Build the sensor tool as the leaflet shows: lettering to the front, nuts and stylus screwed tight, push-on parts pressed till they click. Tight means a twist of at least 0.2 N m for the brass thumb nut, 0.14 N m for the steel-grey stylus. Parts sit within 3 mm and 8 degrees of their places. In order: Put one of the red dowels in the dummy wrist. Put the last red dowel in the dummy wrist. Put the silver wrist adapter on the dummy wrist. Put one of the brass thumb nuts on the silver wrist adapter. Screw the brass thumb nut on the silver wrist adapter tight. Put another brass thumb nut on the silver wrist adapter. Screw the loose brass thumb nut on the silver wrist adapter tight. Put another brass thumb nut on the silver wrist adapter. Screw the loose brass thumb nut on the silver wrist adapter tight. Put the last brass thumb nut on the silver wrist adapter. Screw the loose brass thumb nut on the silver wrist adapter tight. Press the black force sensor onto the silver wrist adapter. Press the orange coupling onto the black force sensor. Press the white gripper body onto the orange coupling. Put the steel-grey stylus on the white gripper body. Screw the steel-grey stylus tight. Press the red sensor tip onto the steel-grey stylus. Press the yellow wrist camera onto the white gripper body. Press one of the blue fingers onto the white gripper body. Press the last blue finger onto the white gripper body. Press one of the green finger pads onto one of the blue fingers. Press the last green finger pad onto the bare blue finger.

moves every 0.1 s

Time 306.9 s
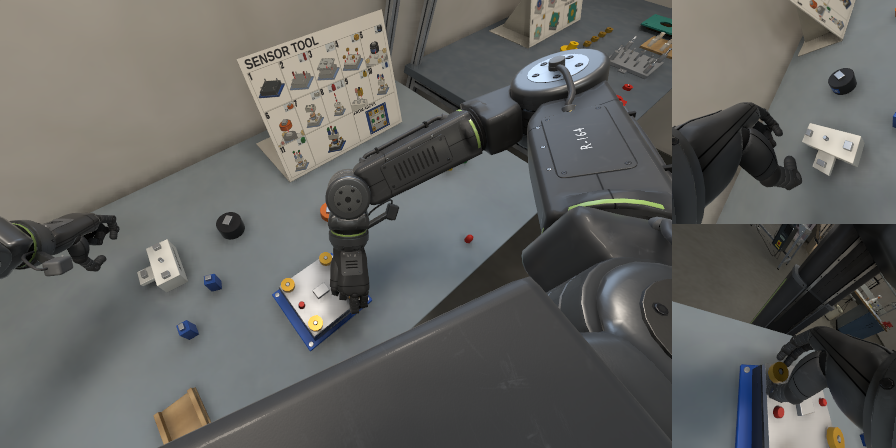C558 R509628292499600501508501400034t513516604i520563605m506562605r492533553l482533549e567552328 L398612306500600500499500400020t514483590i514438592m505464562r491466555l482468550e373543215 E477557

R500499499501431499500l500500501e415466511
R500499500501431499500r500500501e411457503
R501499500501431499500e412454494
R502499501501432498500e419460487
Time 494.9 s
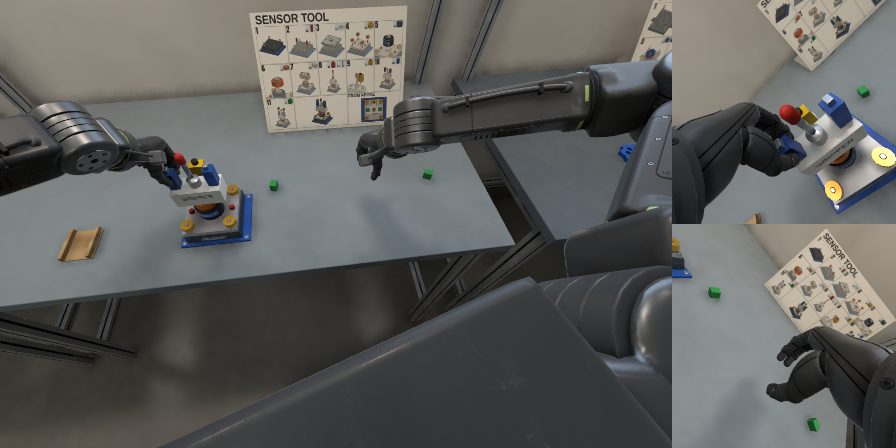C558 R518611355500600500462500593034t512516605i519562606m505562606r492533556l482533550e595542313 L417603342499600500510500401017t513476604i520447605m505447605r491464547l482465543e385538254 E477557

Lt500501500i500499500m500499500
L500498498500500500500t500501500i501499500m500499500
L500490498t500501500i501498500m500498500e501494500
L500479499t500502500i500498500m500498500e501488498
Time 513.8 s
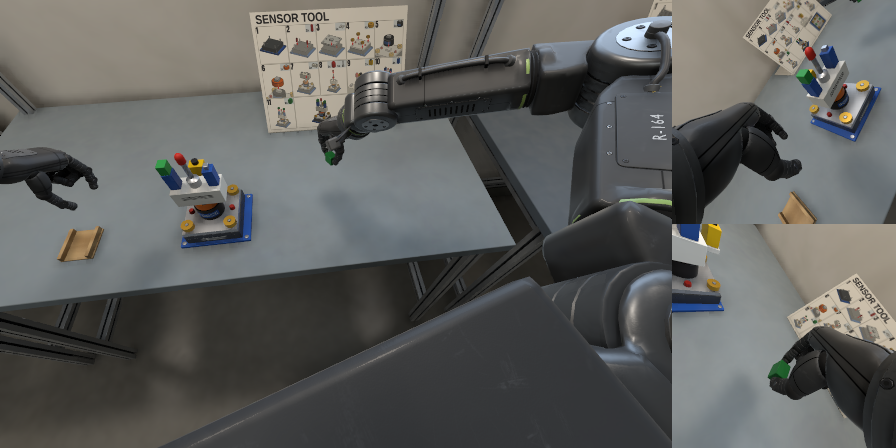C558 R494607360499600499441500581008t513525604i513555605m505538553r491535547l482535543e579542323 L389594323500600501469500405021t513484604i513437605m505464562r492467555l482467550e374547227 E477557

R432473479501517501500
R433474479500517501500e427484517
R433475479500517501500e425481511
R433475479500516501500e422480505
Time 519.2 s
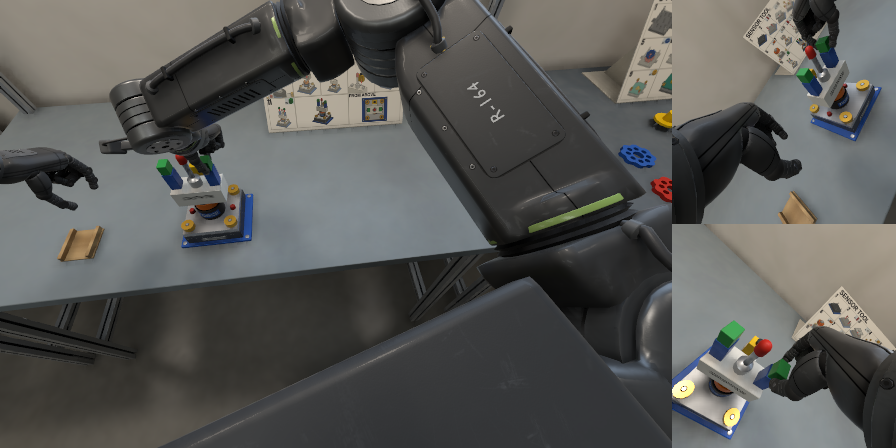C558 R438596344498600502488498599012t513523604i513557605m505538552r491535547l481535542e514526320 L390594323500600501469500405021t513484604i513437605m505464562r492467555l482467550e375547227 E477557

R509471498t500494500i500505500m500499504r500500502l500499503
R517467497m500499505r500499503e518479500
R531464496r500498506l501498505e530472501
R544464495m500500505l501499502e539461497
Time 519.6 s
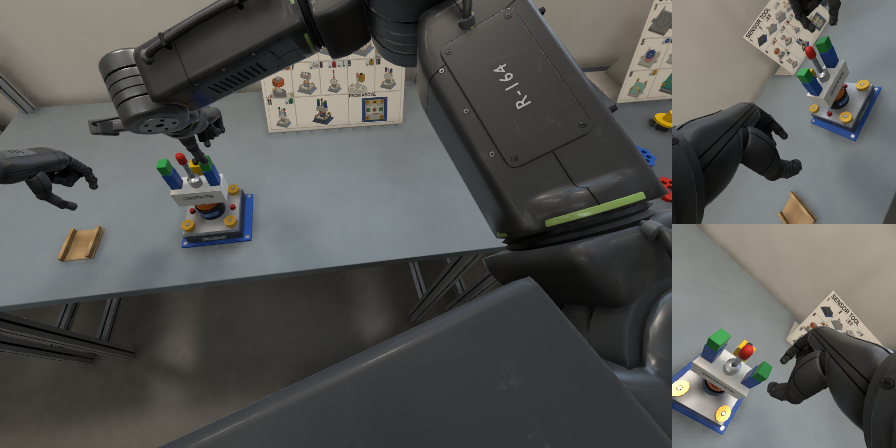C558 R442587343497600502488497599019t512518604i512562605m505537557r491534550l481534546e519520320 L390594323500600501469501405021t513484604i513437605m505464562r492467555l482467550e375547227 E477557

R555465495m500500505e548458495
R560467494r500500502l500500501e551455489
R563471493m500500503e555462488
R562475493r500500502e556472489
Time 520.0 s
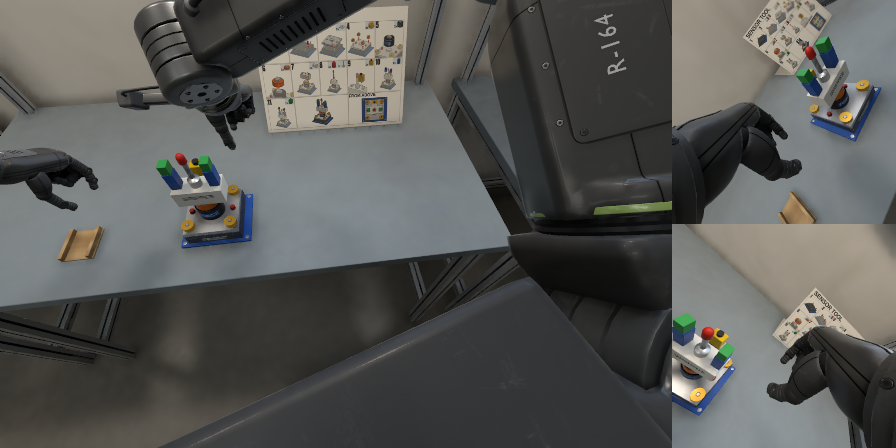C558 R459576342497600503488497599020t512517604i513562605m505536562r491533553l482533548e535506318 L389594323500600501469501405021t513484604i513437605m505464562r492467555l482467550e375547227 E477557

R554485493l500500501
R543494495r500500502l501500501
R527500497l501500501
R515502498l501500501
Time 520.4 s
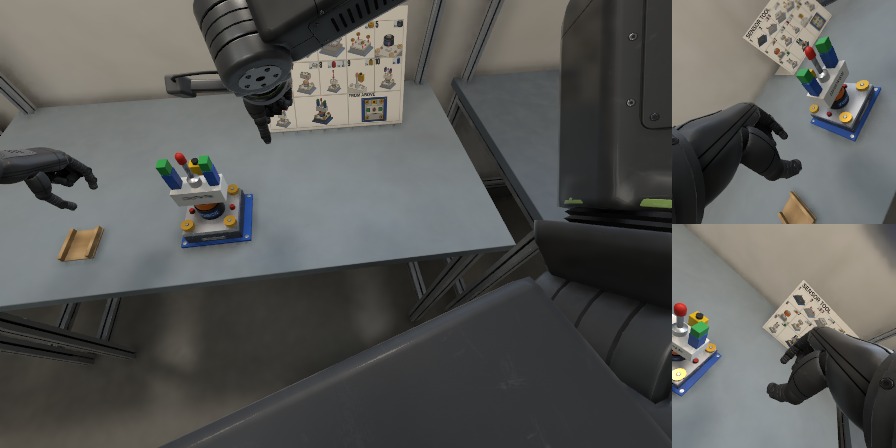C558 R473573340497600502488497599020t512517604i513562605m505536562r491533555l482533549e549502316 L389594323500600501469501405021t513484604i513437605m505464562r492467555l482467550e374547227 E477557

Rl500500501
Rl500500501
hold
hold
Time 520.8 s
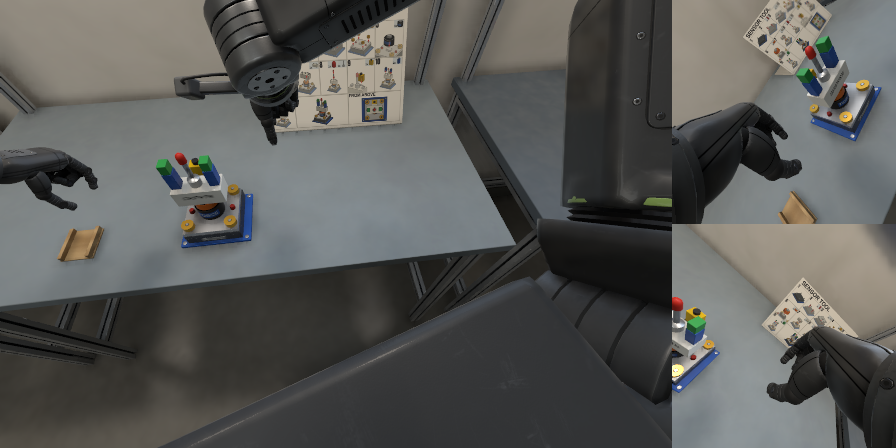C558 R474573340498600502488498599020t512517604i513562605m505536562r491533556l482533550e550502316 L389594323500600501469501405021t513484604i513437605m505464562r492467555l482467550e375547227 E477557

hold
hold
hold
hold
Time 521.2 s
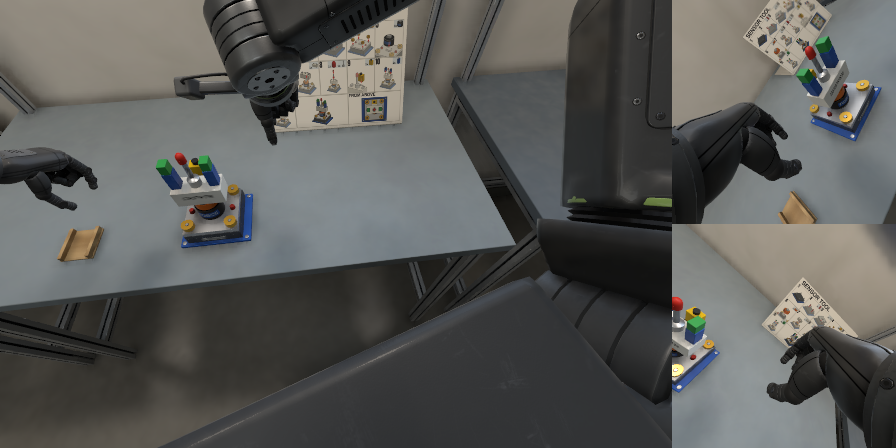C558 R474573340498600502488498599020t512517604i513562605m505536562r491533556l482533550e550502316 L389594323500600501469501405021t513484604i513437605m505464562r492467555l482467550e374547227 E477557

hold
hold
hold
hold
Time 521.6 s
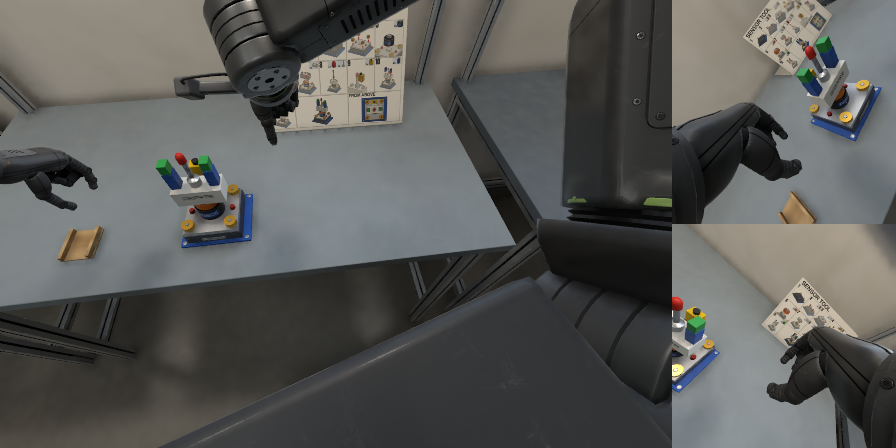C558 R474573340498600502488498599020t512517604i513562605m505536562r491533556l482533550e550502316 L389594323500600501469501405021t513484604i513437605m505464562r492467555l482467550e374547227 E477557

done
